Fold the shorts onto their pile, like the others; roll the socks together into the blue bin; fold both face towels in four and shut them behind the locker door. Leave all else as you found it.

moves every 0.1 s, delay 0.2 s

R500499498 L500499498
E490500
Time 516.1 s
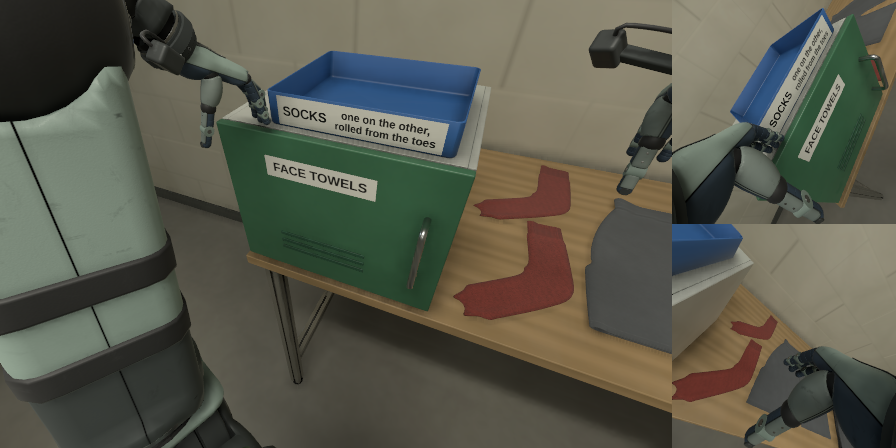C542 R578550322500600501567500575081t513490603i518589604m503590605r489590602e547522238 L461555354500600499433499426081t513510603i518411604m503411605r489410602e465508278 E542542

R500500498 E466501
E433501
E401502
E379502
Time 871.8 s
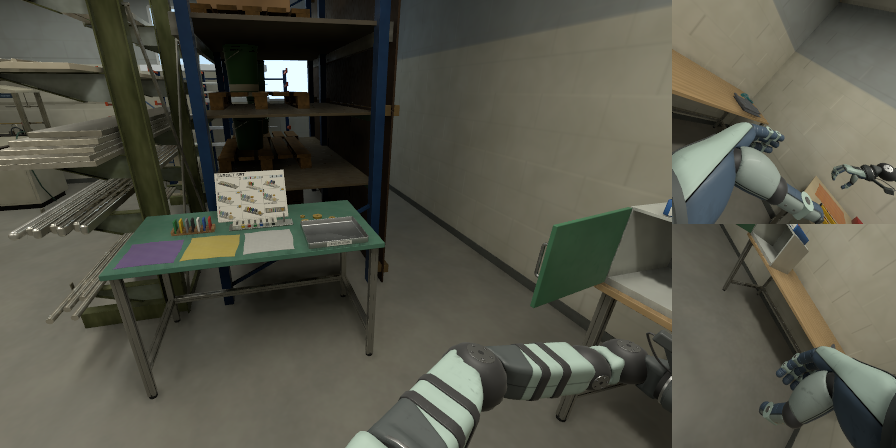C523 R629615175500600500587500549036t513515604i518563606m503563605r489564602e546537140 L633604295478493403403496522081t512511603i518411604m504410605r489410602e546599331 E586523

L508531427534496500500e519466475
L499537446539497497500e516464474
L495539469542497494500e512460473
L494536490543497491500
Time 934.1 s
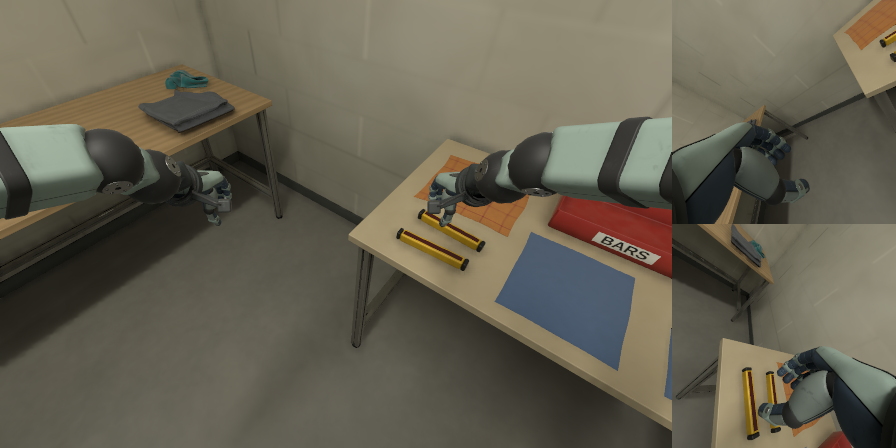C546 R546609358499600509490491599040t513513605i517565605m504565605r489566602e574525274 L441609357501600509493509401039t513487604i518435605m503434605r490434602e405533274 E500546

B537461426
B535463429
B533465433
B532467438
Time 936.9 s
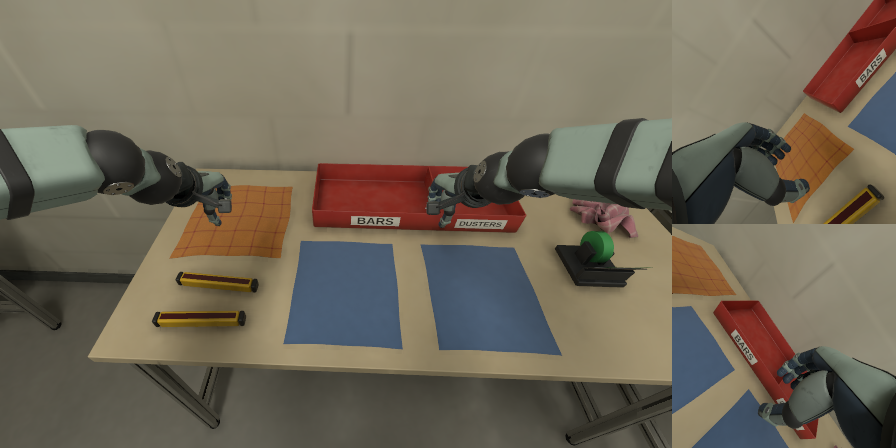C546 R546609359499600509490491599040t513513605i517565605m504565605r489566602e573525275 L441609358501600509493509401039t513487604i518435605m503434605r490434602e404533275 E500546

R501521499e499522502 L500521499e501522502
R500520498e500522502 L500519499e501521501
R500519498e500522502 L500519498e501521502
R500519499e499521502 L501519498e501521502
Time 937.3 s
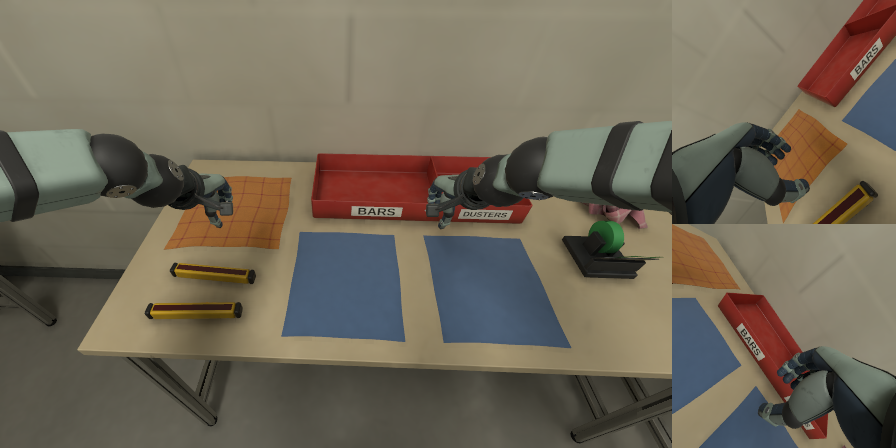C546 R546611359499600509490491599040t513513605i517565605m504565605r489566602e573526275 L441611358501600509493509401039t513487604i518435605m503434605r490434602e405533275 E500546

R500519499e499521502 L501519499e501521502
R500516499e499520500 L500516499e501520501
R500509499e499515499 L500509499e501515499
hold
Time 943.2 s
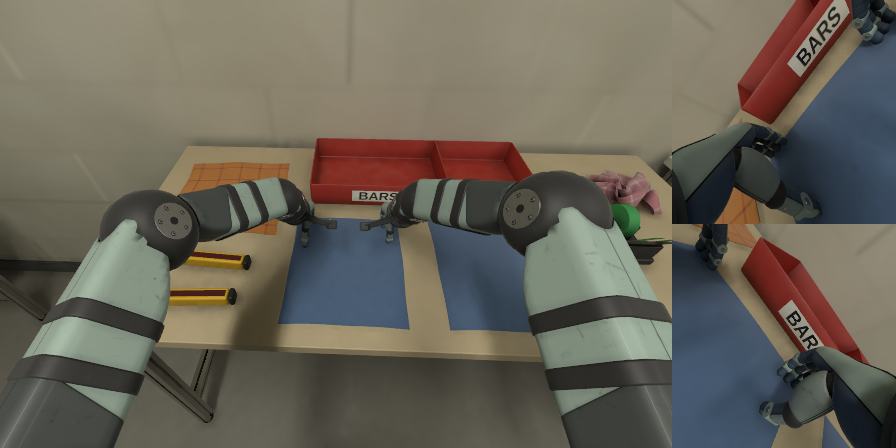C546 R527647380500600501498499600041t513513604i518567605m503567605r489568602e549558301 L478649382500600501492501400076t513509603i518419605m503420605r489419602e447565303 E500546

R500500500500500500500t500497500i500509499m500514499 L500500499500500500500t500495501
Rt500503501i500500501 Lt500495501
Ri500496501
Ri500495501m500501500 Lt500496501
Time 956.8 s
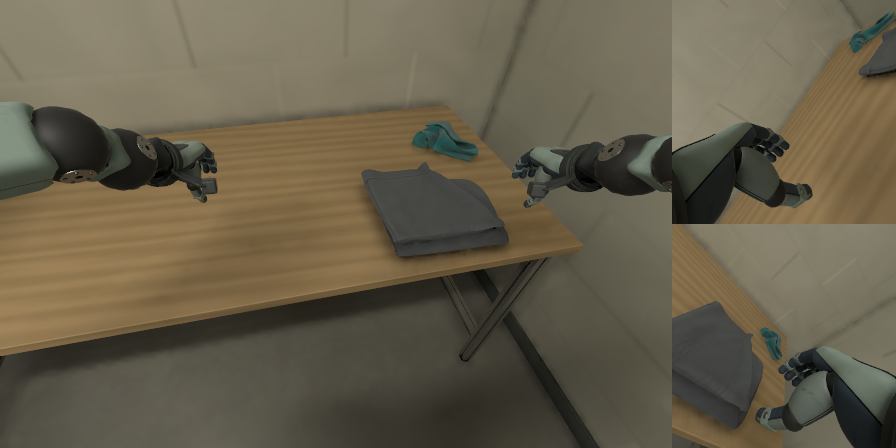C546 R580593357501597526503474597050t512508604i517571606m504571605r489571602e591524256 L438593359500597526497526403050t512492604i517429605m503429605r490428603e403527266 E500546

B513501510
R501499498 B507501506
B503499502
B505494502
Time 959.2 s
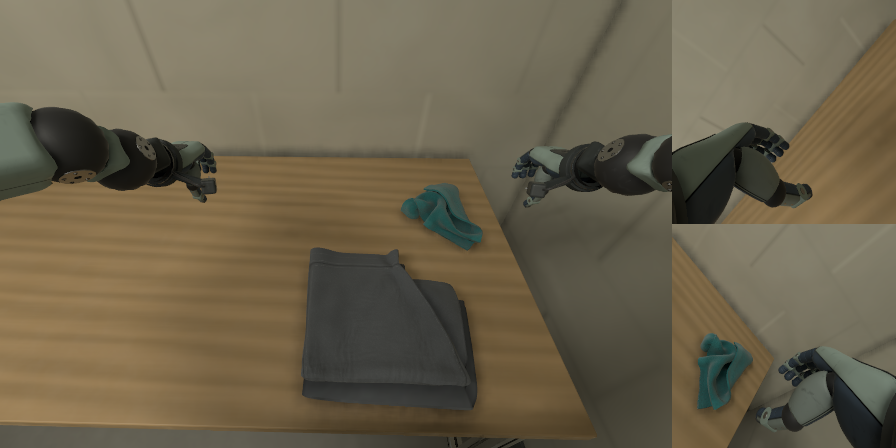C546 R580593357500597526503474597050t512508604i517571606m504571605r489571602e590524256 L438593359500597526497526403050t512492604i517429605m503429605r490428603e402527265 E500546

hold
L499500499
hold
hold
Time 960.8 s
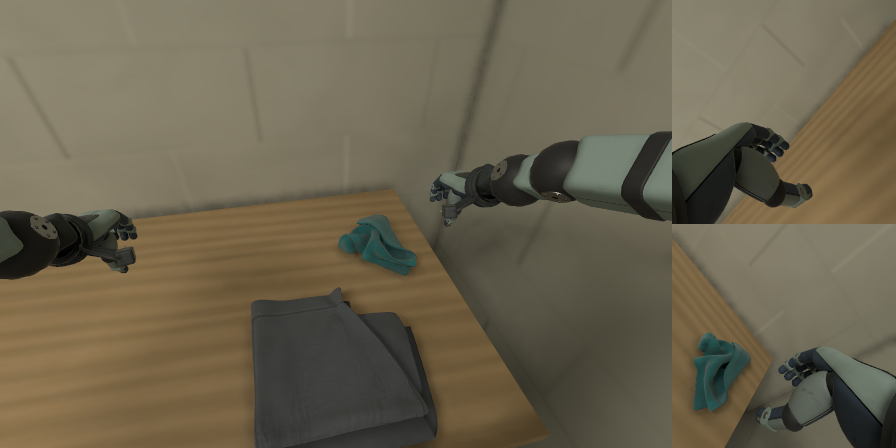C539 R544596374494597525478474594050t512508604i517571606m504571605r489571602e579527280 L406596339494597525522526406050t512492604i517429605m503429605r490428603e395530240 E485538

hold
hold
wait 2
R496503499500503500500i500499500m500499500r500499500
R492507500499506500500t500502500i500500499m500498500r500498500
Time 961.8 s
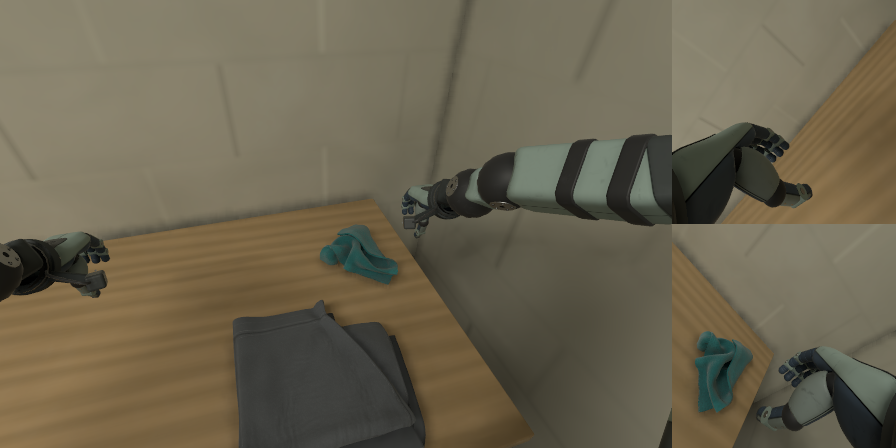C537 R534601376495597523483477596047t512510604i517570605m504570605r489570602e572527286 L401597335493597525526526407050t512492604i517429605m503429605r490428603e395531236 E483537

R485522502497515500500t500497501i500499501m500500501r500499500
R487523502496515500500t500499500i500498500m500497500r500497500
R489523502496516501500t500505500i500497500
R490523502497516500500t500501500i500499500m500499500r500499500
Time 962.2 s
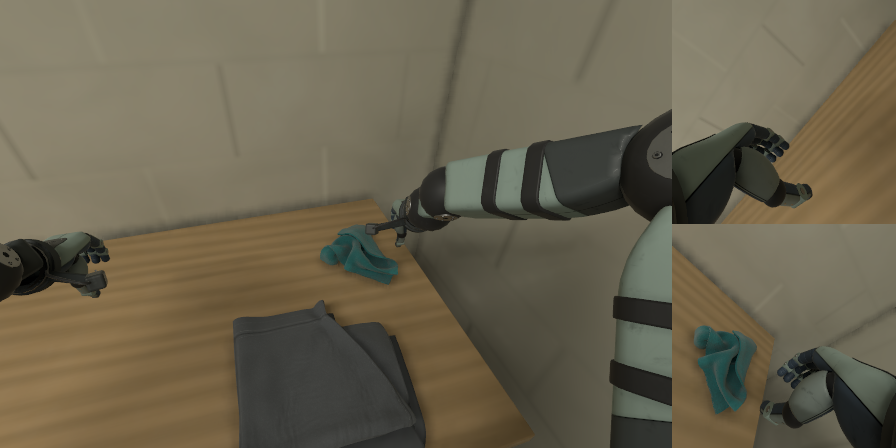C537 R528610378500598518505482598039t513515604i517566605m504568605r489567602e559528293 L402597335493597525526526407050t512492604i517429605m503429605r490428603e395531236 E483537

R492524503497515500500r500498500
R494524503497515500500t500507499i500495500m500497500r500497500
R496525504497516500500t500501500i500499500m500499500r500499500
R497525504497515501500i500498500m500496500r500497500
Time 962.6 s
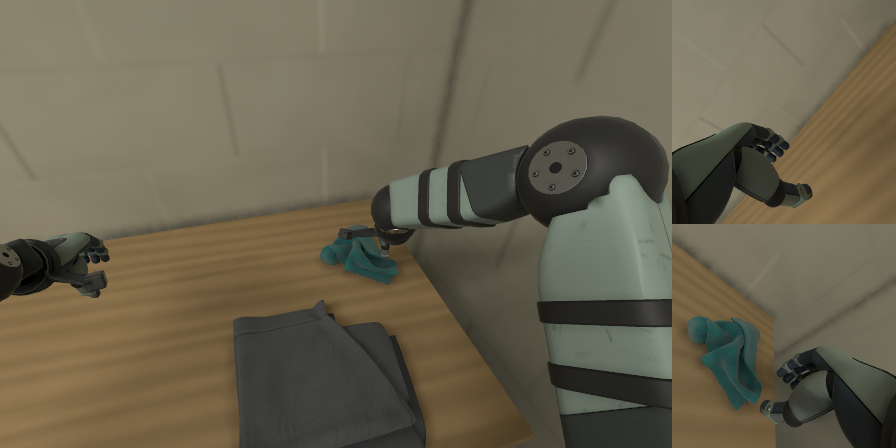C537 R524621379502599512528488595036t513516604i517564605m504566605r490565602e545534300 L402597335493597525526526407050t512492604i517429605m503429605r490428603e395531236 E483537

R499526503497509501500t500504499i500497499r500498500
R501526503t500499500i500499500m500498500
R503525503498500501500t500501500i500499500
R503522503t500497501m500499500
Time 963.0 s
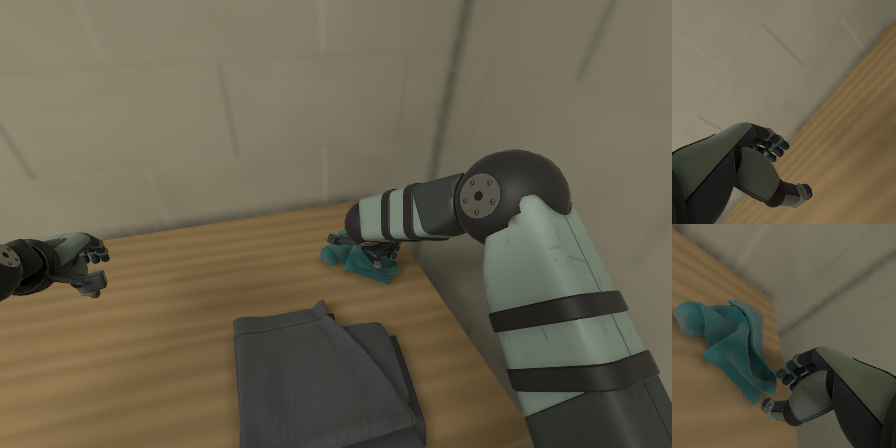C537 R522633381503600507544492589028t513521604i517560605m504562605r490562602e536543307 L402597335493597525526526407050t512492604i517429605m503429605r490428603e395531236 E483537

R503518502
R503512501499500500500
R502506500
hold
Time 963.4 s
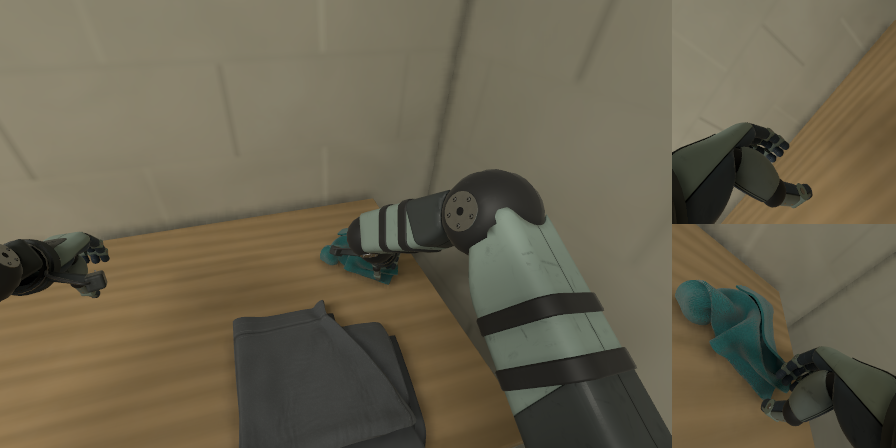C537 R523642382502600505544494589030t513518605i517560605m504561605r490562602e535550310 L402597335493597525526526407050t512492604i517429605m503429605r490428603e395531236 E483537

hold
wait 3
R501499500
hold
hold
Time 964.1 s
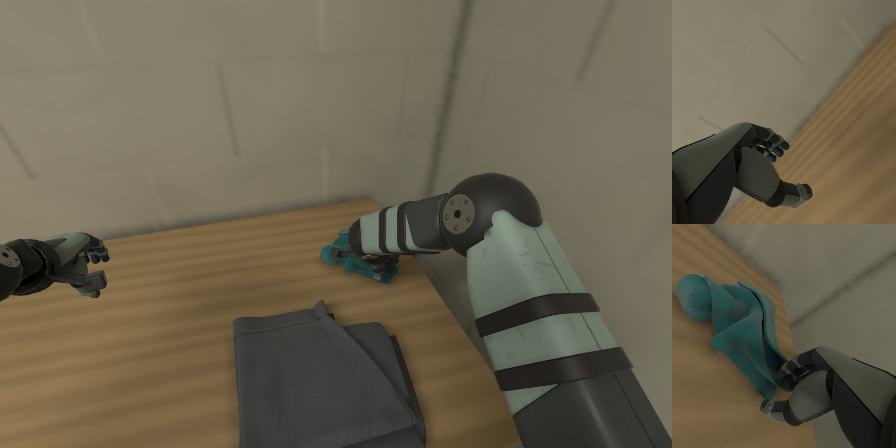C537 R523643382502600504544495589030t513518605i517560605m504561605r490562602e535551311 L402597335493597525526526407050t512492604i517429605m503429605r490428603e395531236 E483537

R500499499
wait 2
R500500498
R500501496
R499503495
R498503495
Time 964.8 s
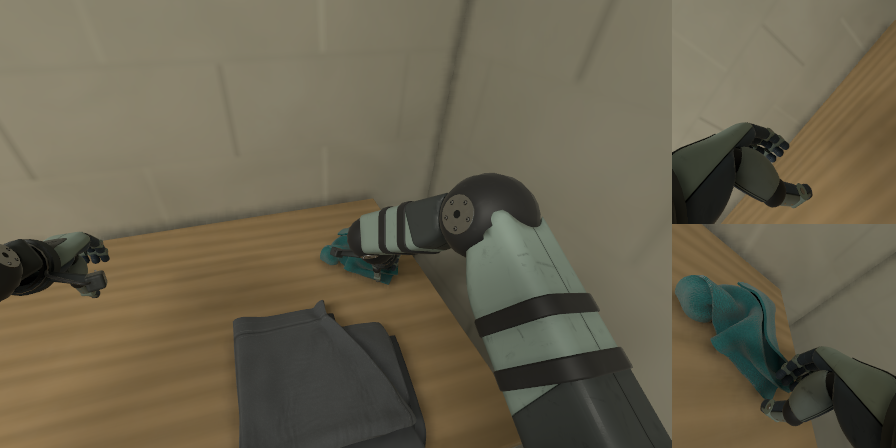C537 R523643382502600504544495589030t513518605i517560605m504561605r490562602e535551311 L402597335493597525526526407050t512492604i517429605m503429605r490428603e395531236 E483537

R498505495
R499506495
R500506497
R500506499
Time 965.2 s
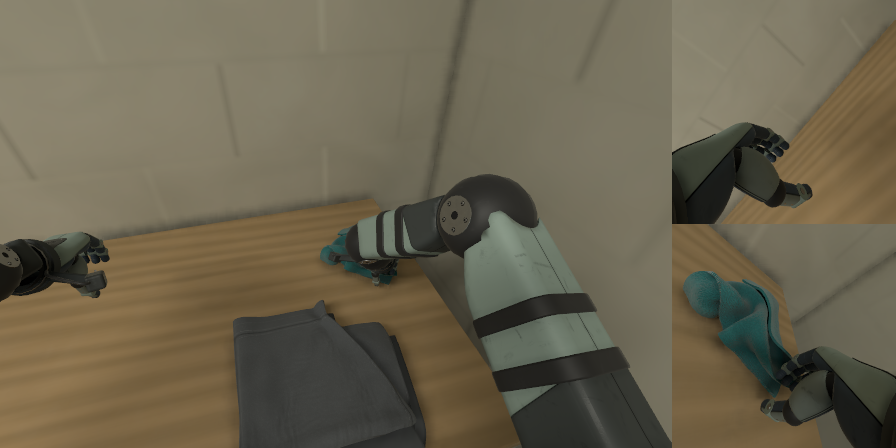C537 R522645380502600504544495589030t513518605i517560605m504561605r490562602e534552311 L402597335493597525526526407050t512492604i517429605m503429605r490428603e395531236 E483537

R501507500
R502507500
R502506501
R502504502
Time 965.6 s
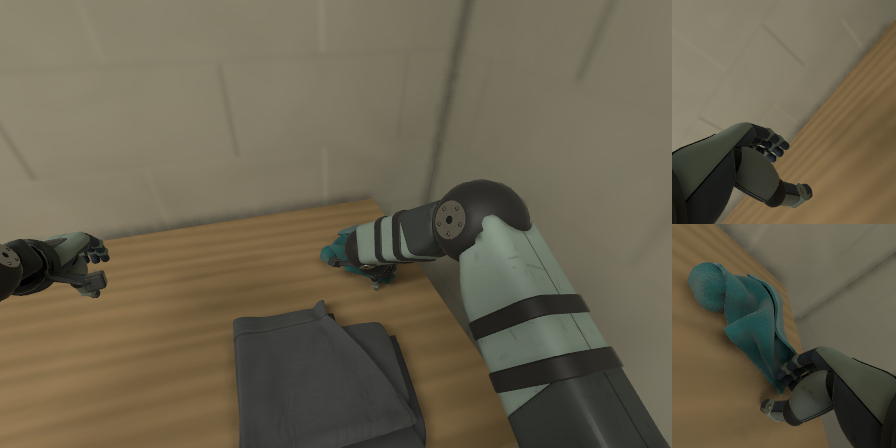C537 R522648380502600504544495590030t513518605i517560605m504561605r490562602e534554312 L402597335493597525526526407050t512492604i517429605m503429605r490428603e395531236 E483537

R503503503
R503502502i500501500
hold
hold
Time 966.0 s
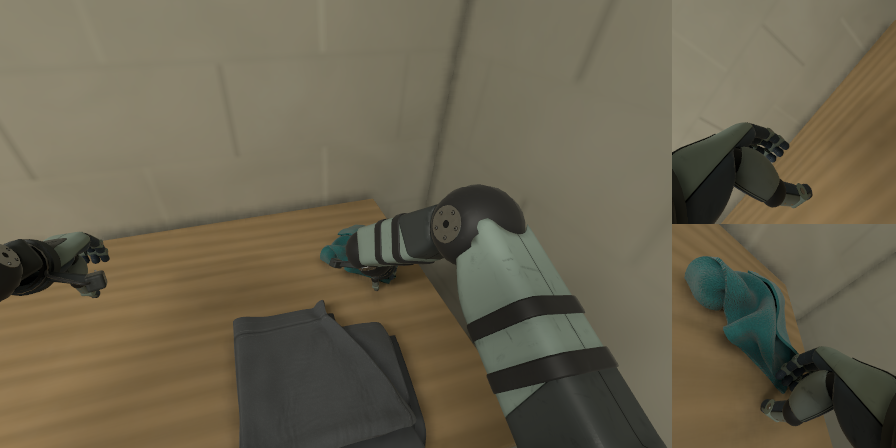C537 R523650382502600505544495589029t513518605i517559605m504560605r490562602e534556313 L402597335493597525526526407050t512492604i517429605m503429605r490428603e395531236 E483537

R501501500i501503501
R502502501
Rm499501500
Ri500503501
R502502500
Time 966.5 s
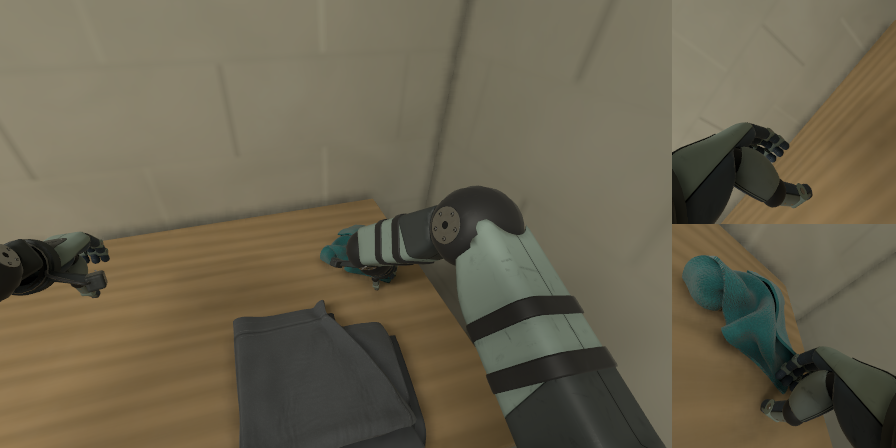C537 R523650382502600505544495589029t513518605i518560605m504560605r490562602e534556313 L402597335493597525526526407050t512492604i517429605m503429605r490428603e395531236 E483537

Rm500501501
R502502500
hold
Ri500504500
hold
Rt500502500i500500501m500498500r500498500
Rt500507499i500496500r500494500
Rt500502500i500499500r500499500
Rt500502500i500497500m500497500r500497500
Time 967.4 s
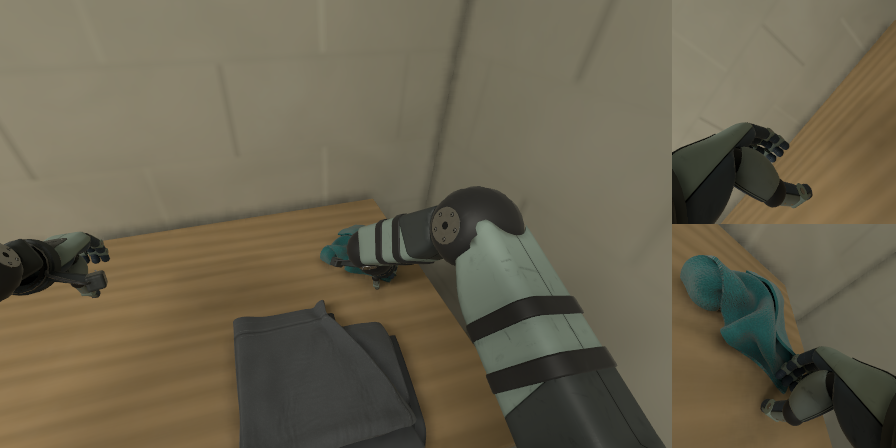C537 R523650383502600505544494589029t513519605i518560606m503560606r490561602e534556313 L402597335493597525526526407050t512492604i517429605m503429605r490428603e395531236 E483537

Rt501507499i500494499m500497499r500496500
Rt500501500i500498500m500498500r500498500
Rt500502500i500496500m500497500r500498500
Rt501511497i500492498m500496499r500496500
Rt500499500i500499500m500499500r500499500
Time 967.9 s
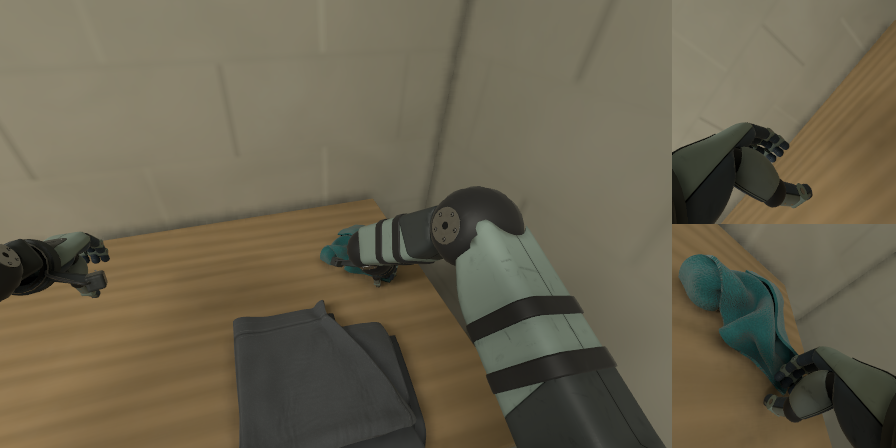C537 R524650383503600505544494589019t513525604i518556605m503557605r490556602e534556313 L402597335493597525526526407050t512492604i517429605m503429605r490428603e395531236 E483537

Rt500505499i500496499m500498500r500498500
Rt499496502i500501501
Rt499500500m500499500r500497500
Rt501511496i500493498m500496498r500495500
Rt500501500i500499500m500499500r500499500
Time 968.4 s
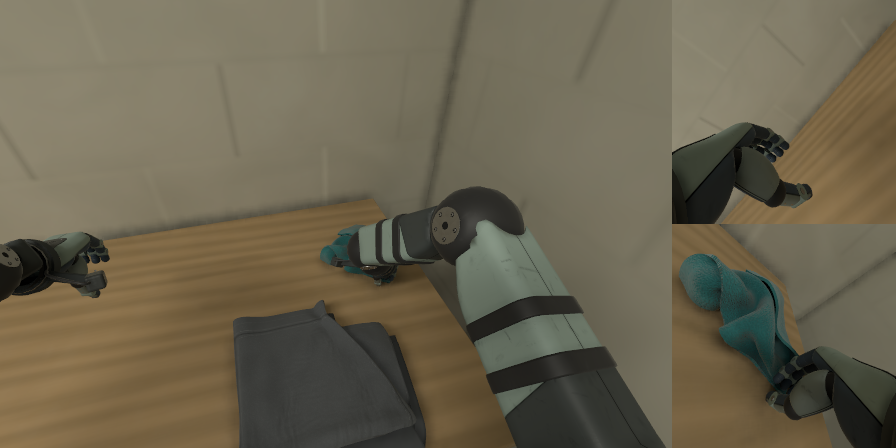C537 R524650383502600505544495589013t513528604i518553605m503554605r490553602e534556313 L402597335493597525526526407050t512492604i517429605m503429605r490428603e395531236 E483537

Rt500498501r500499500
Rt499493502i500503501m500502501
Rt500506498i500497499m500498499r500497500
Rt500500501i500501501m500500501r500500499
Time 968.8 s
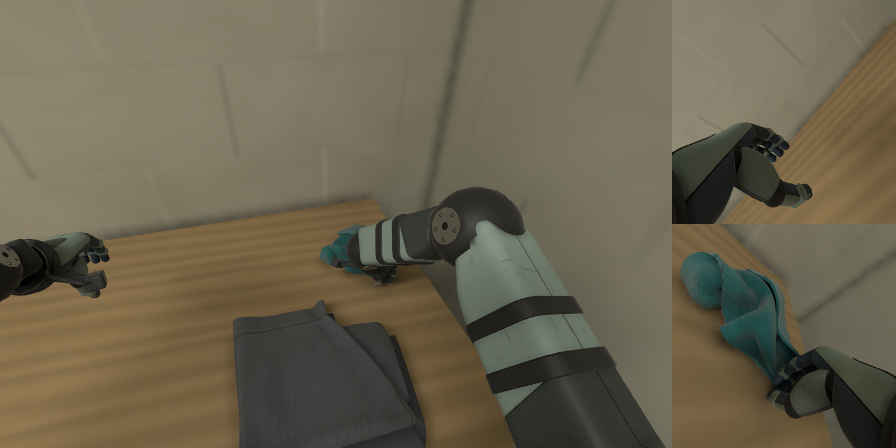C537 R523650383502600504544495589009t513530604i518550605m503552605r490550602e534556313 L402597335493597525526526407050t512492604i517429605m503429605r490428603e395531236 E483537

Rt500503499i500499500m500499500r500499500
Rt502513495i500493498m500496499r500498500
Rt500499500i500499500m500498500r500499500
Rt500497501i500501500m500501500r500498500
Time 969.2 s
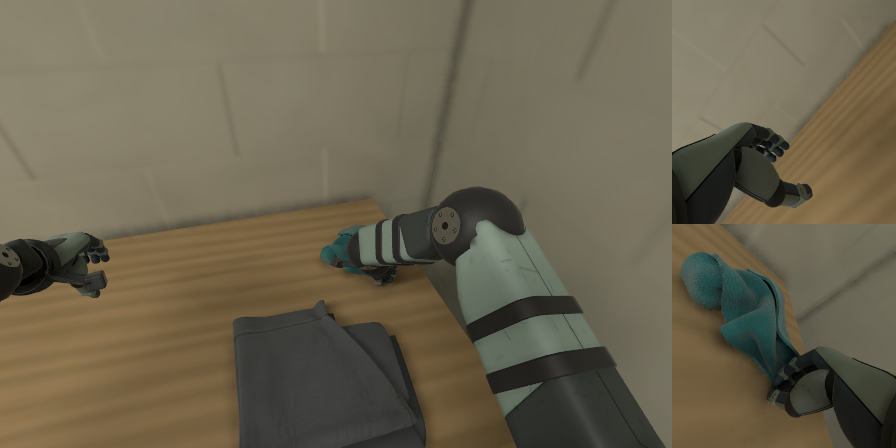C537 R523650383502600504544495589006t513531603i518549605m503551605r490549602e534556313 L402597335493597525526526407050t512492604i517429605m503429605r490428603e395531236 E483537

Rt500505498i499496498m500498499r500498500
Rt499497502i500500501m500498501r500501500
Rt501507498i500496499m500498500r500498500
Rt503518491i500490496m501494498r500498500
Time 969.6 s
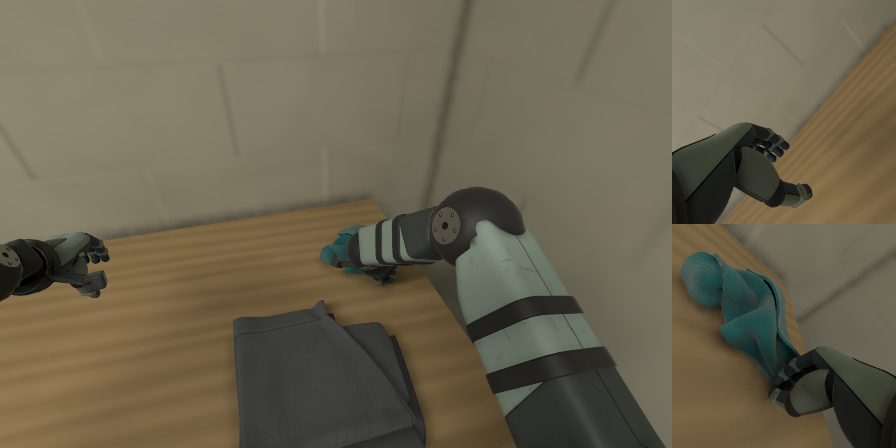C537 R523651383502600504544495589000t513536602i517546603m503549604r490547602e534556313 L402597335493597525526526407050t512492604i517429605m503429605r490428603e395531236 E483537

Rt500498501i500501501m500499500r500499500
Rt499497502i500499501m500497501r500497500
Rt500496503i500498501r500495500
Rt500500502i500496501m500496501
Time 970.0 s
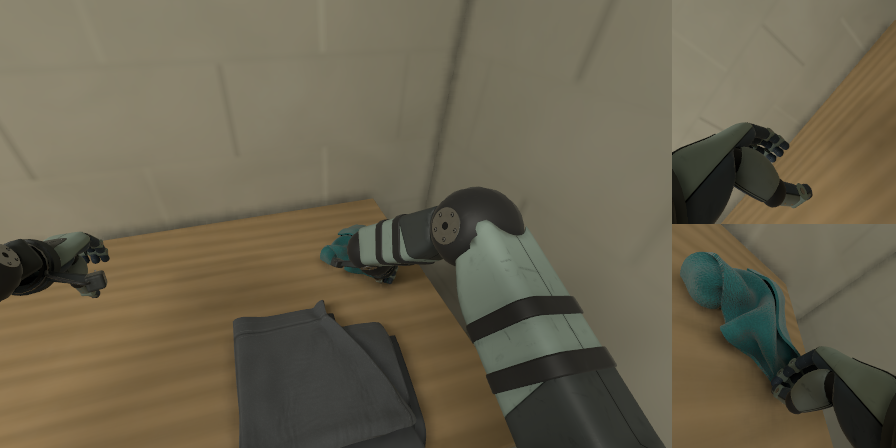C537 R523651383502600504544495589000t513538602i518546605m504546604r490546602e534556313 L402597335493597525526526407050t512492604i517429605m503429605r490428603e395531236 E483537

Rt500503501i500495500m500495500r500494500
Rt500504500i500494499m500495500
Rt501508498i500496498m500498499
Rt502516494i499491496m500496497
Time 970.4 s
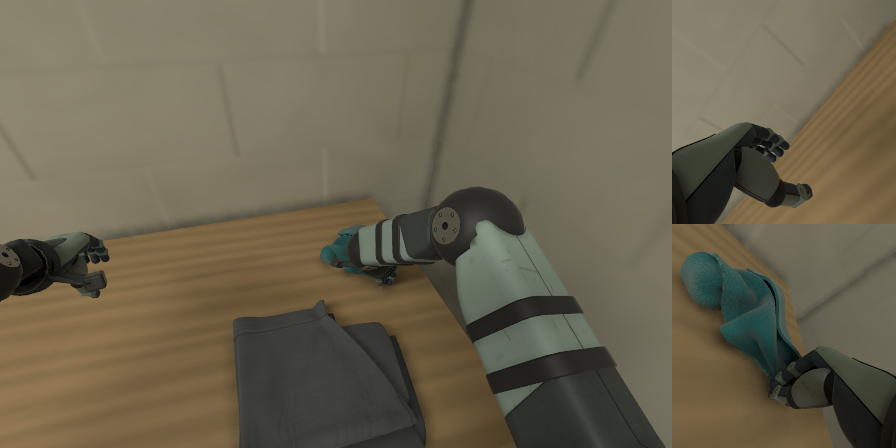C537 R523651383502600504544495589000t512535605i518544606m503542606r489540603e534556313 L402597335493597525526526407050t512492604i517429605m503429605r490428603e395531236 E483537

Rt504528486i498484492m501492495
Rt506538476i497477487m501488493
hold
Rt507533478
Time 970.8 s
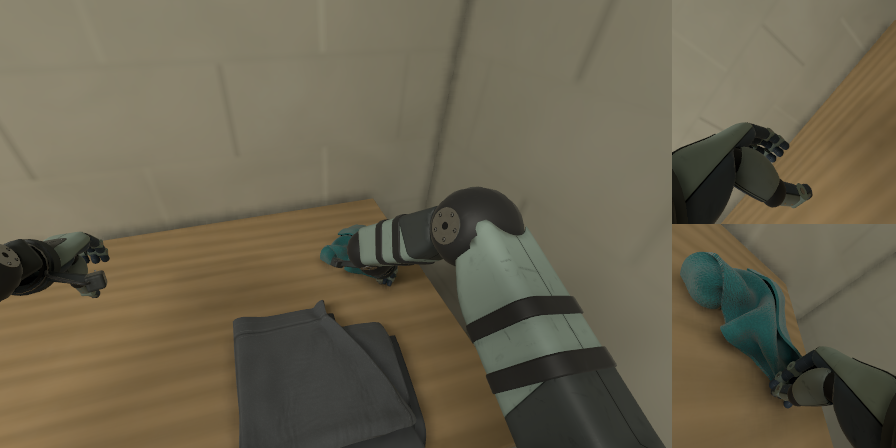C537 R523651382502600504544495589000t511541604i518542605m503541605r489538602e534556313 L402597335493597525526526407050t512492604i517429605m503429605r490428603e395531236 E483537

hold
hold
Rm500488493
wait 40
R501497499
R501495499
R500492499
R500491499
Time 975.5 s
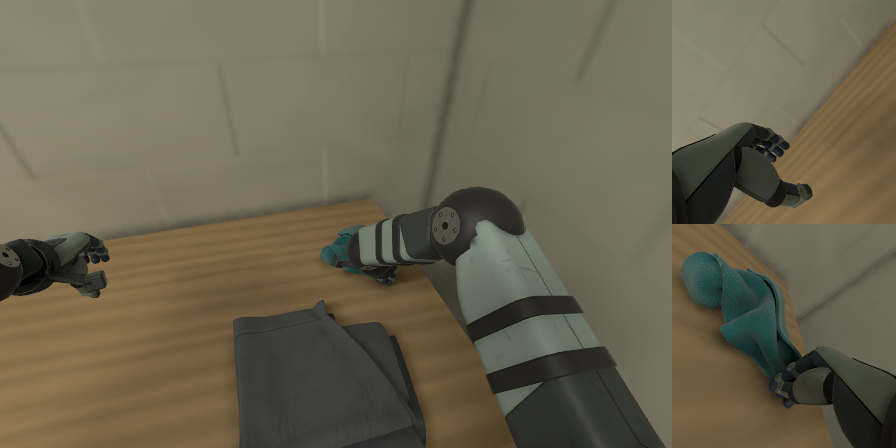C537 R524650382502600504544495589000t511543603i518540605m504542605r489538602e534556313 L402597335493597525526526407050t512492604i517429605m503429605r490428603e395531236 E483537

R501490499
R501490499
R501491499
R500494499t503513493i499491496m500494497r500504500
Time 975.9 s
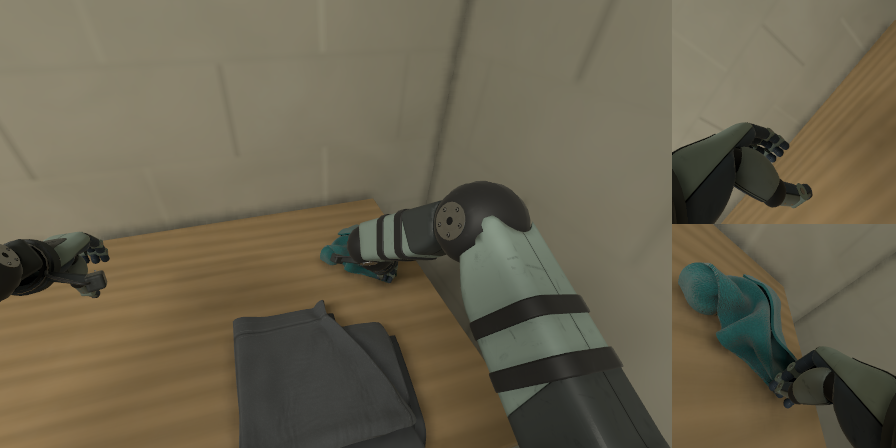C537 R523647382502600504544495590000t511543603i518540605m504542605r489538602e535554312 L402597335493597525526526407050t512492604i517429605m503429605r490428603e395531236 E483537

R501497499t502508495i500494498m499496498
Rt501504497i500497499m499498499
Rt500500499i499499500m500499500
Rt500496501i499502501m500501501
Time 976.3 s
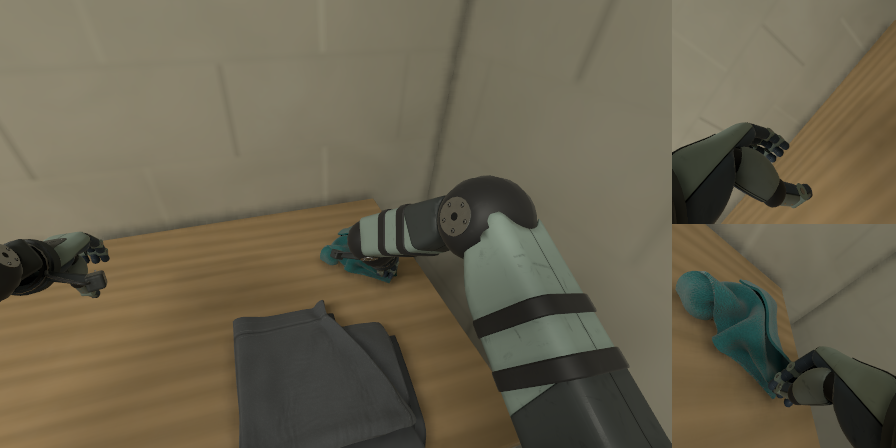C537 R523644383502600504544495589000t512542603i520541605m503542605r489540602e535552311 L402597335493597525526526407050t512492604i517429605m503429605r490428603e395531236 E483537

Rt500497500i500502501
hold
Rt500499499
Rt500501500i500499500
Rt500502499m500499499
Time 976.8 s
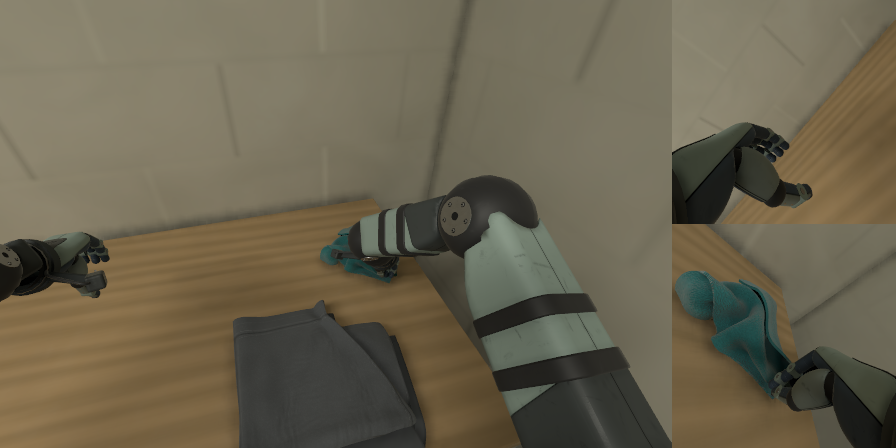C537 R524644382502600504544495589000t511538603i519542606m502542606r489542602e535552311 L402597335493597525526526407050t512492604i517429605m503429605r490428603e395531236 E483537

Ri500498499
R500499500501499500500t500501500i500499500r500501500
R501499500t500497500i500503501m500502500r500503500
R502499500501499500500t500494501i501505502m500504501r500504500
R502499501502499499500t500490501i501509502m500508501r500507500
R502500502502499499500t500494501i501504501m500503501r500503500
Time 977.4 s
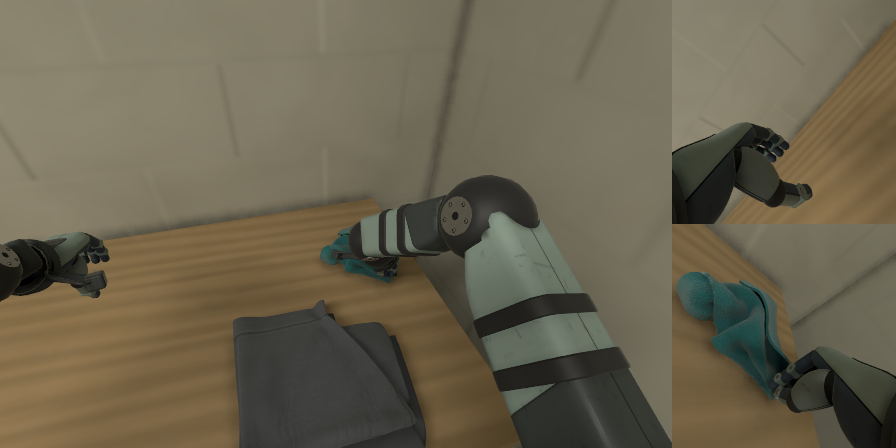C537 R524644383502600505543494590000t511538602i520542606m502542605r489543602e535552311 L402597335493597525526526407050t512492604i517429605m503429605r490428603e395531236 E483537

R502500502503499499500t500494500i500507500m501505500r500504500
R502499502503498499500t501499501i500506501m501501500r500501500
R502500501503498499500t501496500i499506499m501505499r500504500
R502499501503498499500t501498500i499503499m500502499r500502500
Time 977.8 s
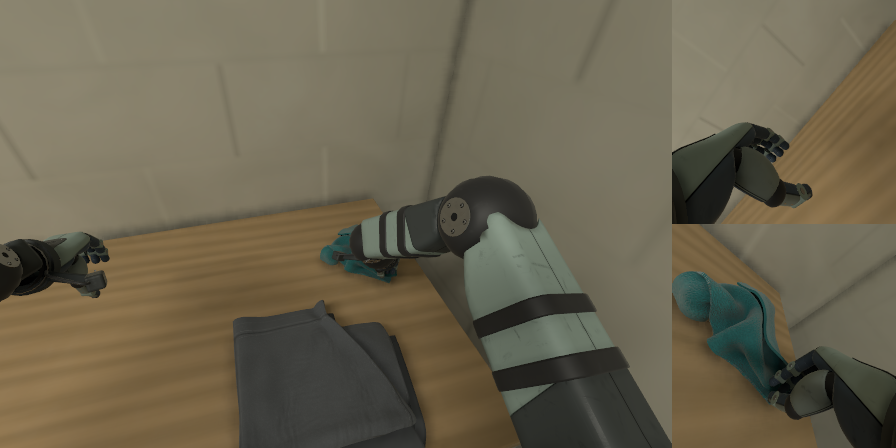C537 R524644384504600509542490590006t511529603i520547607m503548606r489548602e535552311 L402597335493597525526526407050t512492604i517429605m503429605r490428603e395531236 E483537

R502500500502498499500t501495500i499504499m500505500r500505500
R501500500502498499500t501498501i499502500m500502500r500502500
R501500500503499499500t501496501i499504500m500504500r500505500
R501501500503499499500
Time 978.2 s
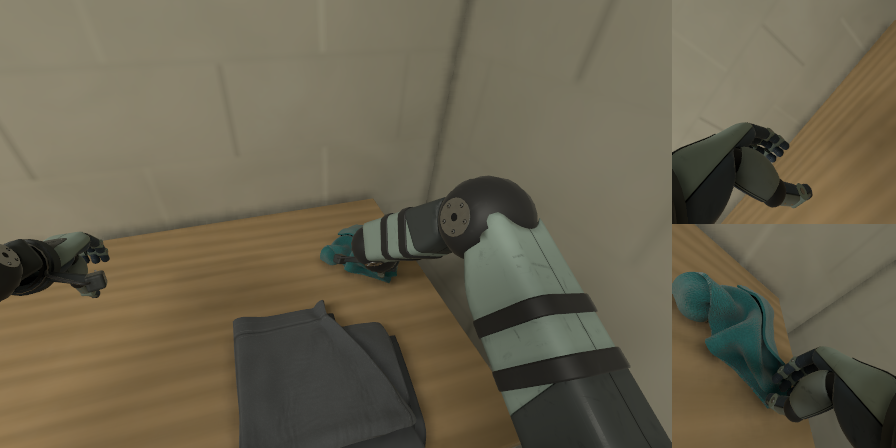C537 R525644385505599513539486591014t512526604i519553606m503552606r489552602e535552311 L402597335493597525526526407050t512492604i517429605m503429605r490428603e395531236 E483537

R501503499t500495500i499506499m500506500r500506500
R501506499t500493500i500507500m500507500r500507500
R501509499
R501509499i500503500
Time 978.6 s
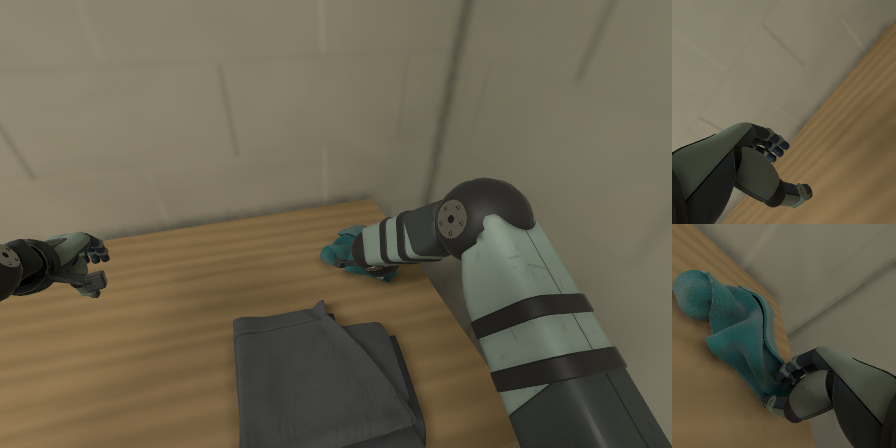C537 R525646385506599516537483591023t512522605i518557605m503557605r489558602e535553312 L402597335493597525526526407050t512492604i517429605m503429605r490428603e395531236 E483537

R500507499501500500500
R500506499
R501504499
R501503499
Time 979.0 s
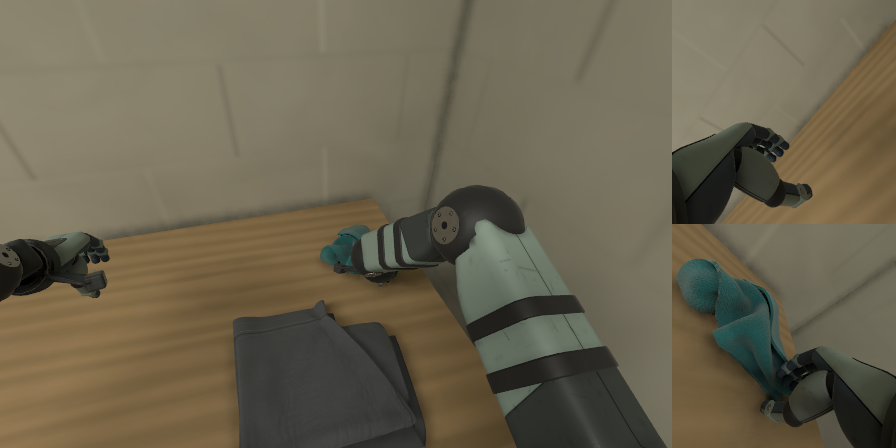C537 R525649385506598516537483591032t512517605i518561605m503561605r489562602e534556312 L402597335493597525526526407050t512492604i517429605m503429605r490428603e395531236 E483537

R501503499
Rm501501500
hold
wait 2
Rt500502500i500499500m500499501r500498500
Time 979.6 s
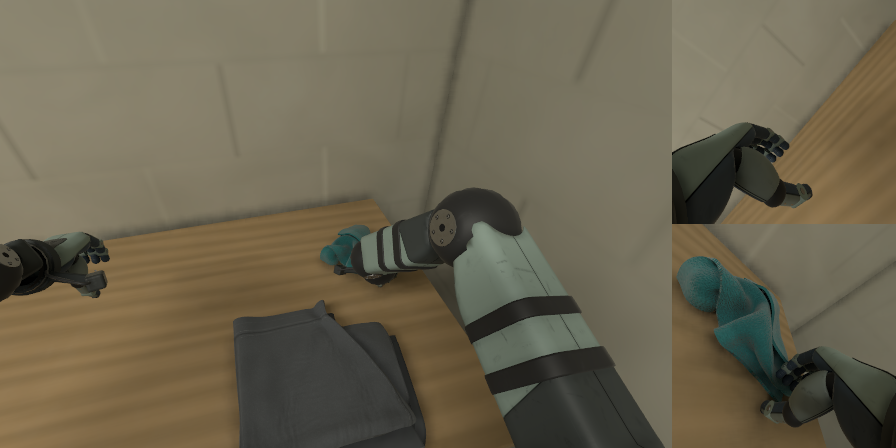C537 R525650386506598517538482591032t512517604i518561605m504562605r489562602e534557313 L402597335493597525526526407050t512492604i517429605m503429605r490428603e395531236 E483537

Rt501504500i500498500m500500501r500496500
Rt501514497i500493498m500497499r500494500
Rt502524493i499487497m500494498r500495500
Ri499487497m500494498r500496500
Rt502519493i499487497m500493499r500496500
Rt499486504i500505501m500502502r500502500
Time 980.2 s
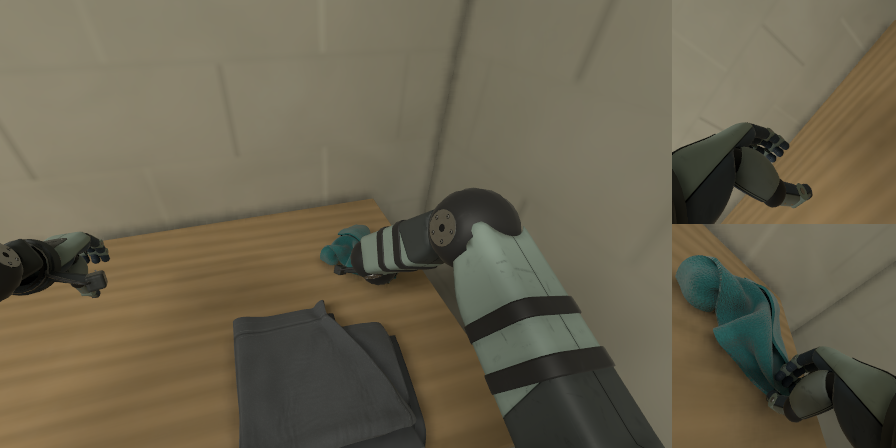C537 R525650386506598517538482591010t514533601i517554604m503557603r489557603e534557313 L402597335493597525526526407050t512492604i517429605m503429605r490428603e395531236 E483537

Rt499491504i501501501m500502502r500499500
Rt500497502i500497500m500500501r500496500
hold
Rt501508498i500495499m500499500
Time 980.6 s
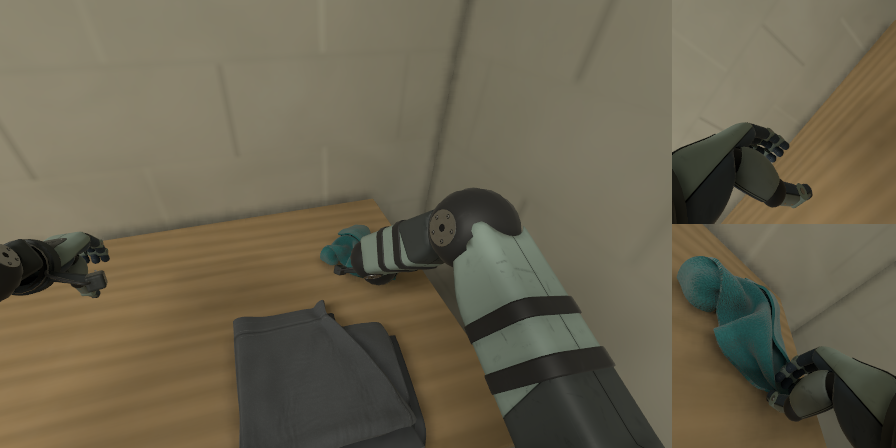C537 R525650386506598517537482591014t513528603i517554604m503556604r489556603e534557313 L402597335493597525526526407050t512492604i517429605m503429605r490428603e395531236 E483537

Rt501513495i500491497m500496499r500497499
Rt501516493i500489496m500495499
Rt503524486i499483493m500492497
Rt503524486i499482492m500491497r500499500
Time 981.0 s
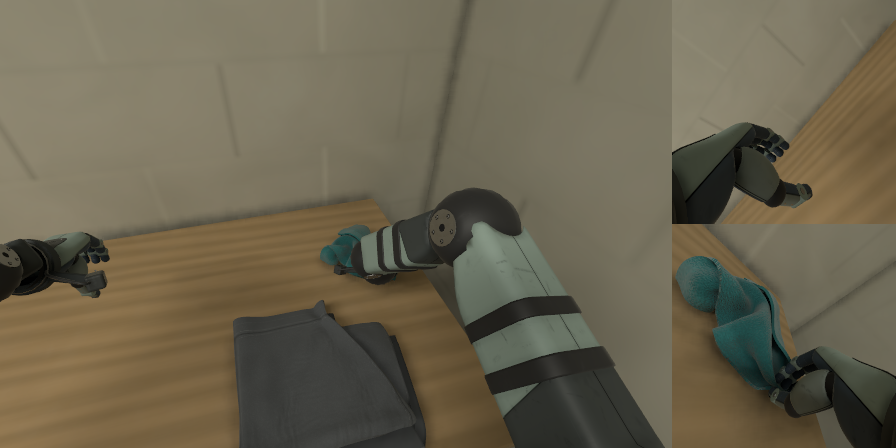C537 R525650386506598517538482591005t514535602i517552604m503554604r489551602e534557313 L402597335493597525526526407050t512492604i517429605m503429605r490428603e395531236 E483537

Rt504523486i500481492
Rt504523486
Rt504524486i500480492m501491497r500499500
R500503498t502524485m501490496r500498500
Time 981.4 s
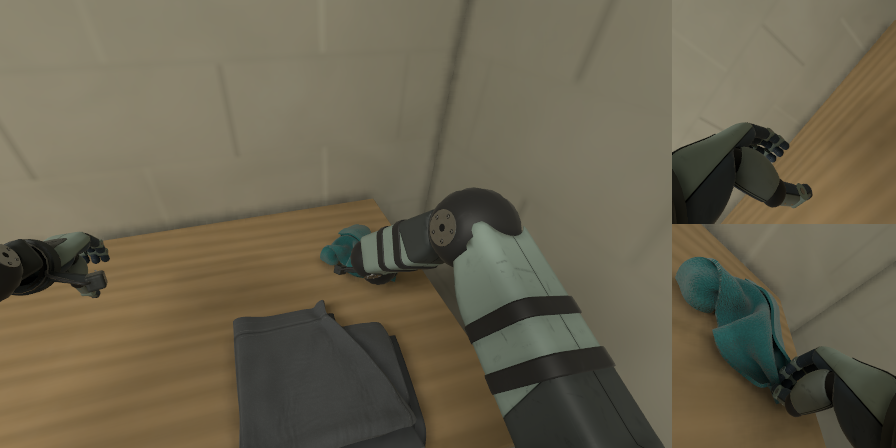C537 R525650386507598517538482591001t514539600i520551604m503553604r489550602e534557313 L402597335493597525526526407050t512492604i517429605m503429605r490428603e395531236 E483537

Rm501489496
Rt502525485r500498500
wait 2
Ri492482492m500488495r500499500
Rt501526484
Rr500499500
Rt501526484r500499500
Ri492481492
Rr500499500
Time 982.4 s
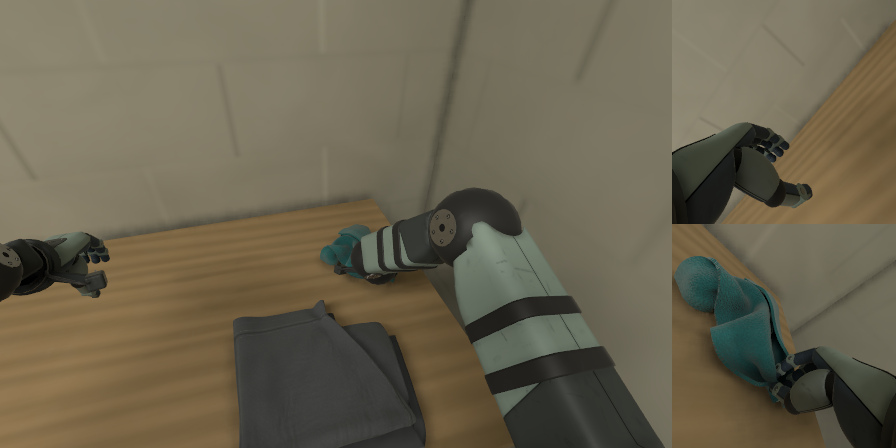C537 R525650386507598517538482591000t517539601i525549605m502552605r489547602e534557313 L401597335493597525526526407050t512492604i517429605m503429605r490428603e395531236 E483537

Ri494480491
R501502498i501477490m502489496
R502499497
R502495498
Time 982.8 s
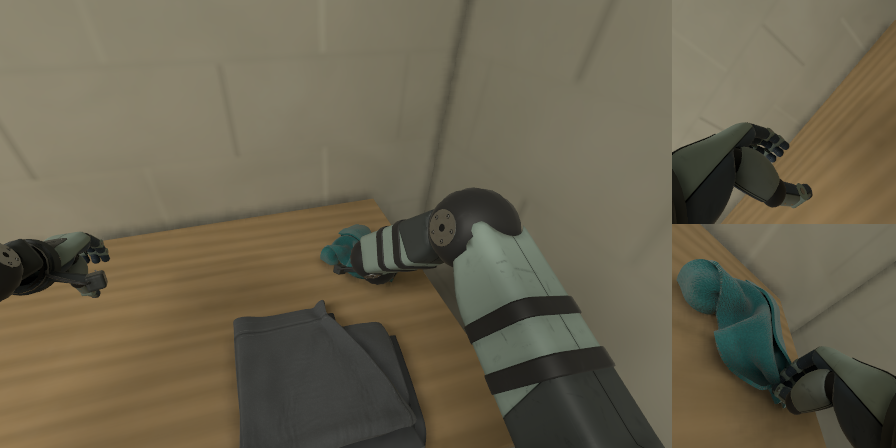C537 R525650386506598517537482591000t512540601i514552605m501551604r489546602e534557313 L402597335493597525526526407050t512492604i517429605m503429605r490428603e395531236 E483537

R501489498t504526483r500499500
R501484499m502489495
R501482499i501476489
R501482499
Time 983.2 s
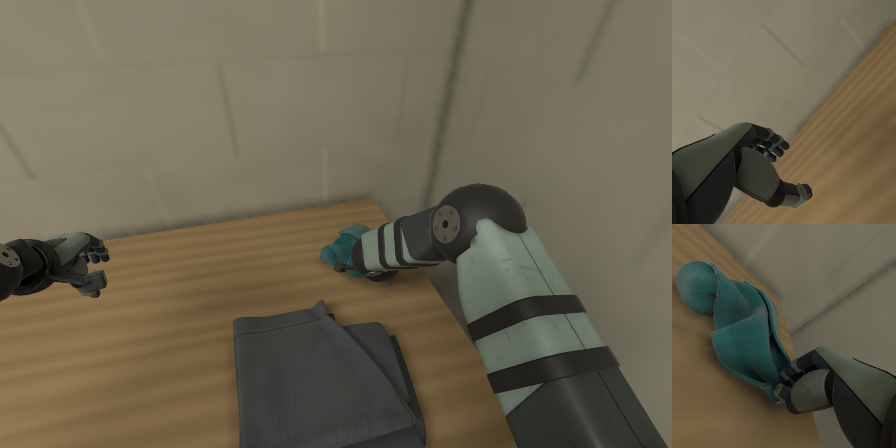C537 R525647385506598516537482591000t513540601i516551606m502551605r489546602e534554312 L402597335493597525526526407050t512492604i517429605m503429605r490428603e395531236 E483537

R500483499t504526483
R500485499
R500489499
R501493499
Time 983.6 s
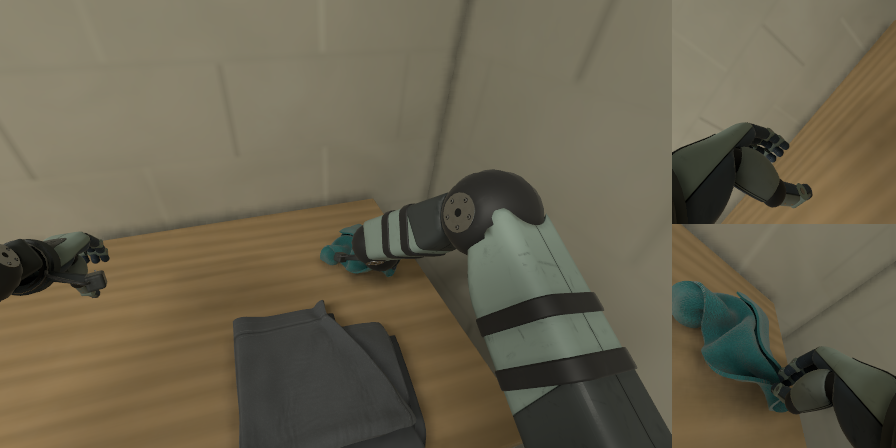C537 R525640385506598516537482591000t514539601i517551606m504551605r489545602e535549310 L402597335493597525526526407050t512492604i517429605m503429605r490428603e395531236 E483537

hold
hold
hold
hold
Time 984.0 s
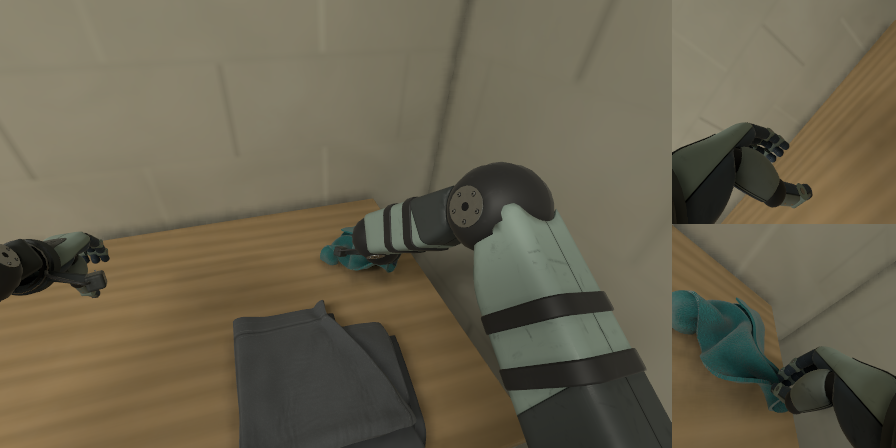C537 R525637385506598516537482591000t514539601i517551606m504551605r489545602e536547309 L402597335493597525526526407050t512492604i517429605m503429605r490428603e395531236 E483537

R499493501501499500500
R498486504502498499500
R496478506503498499500
R494472507503497499500
R492466508504496499500
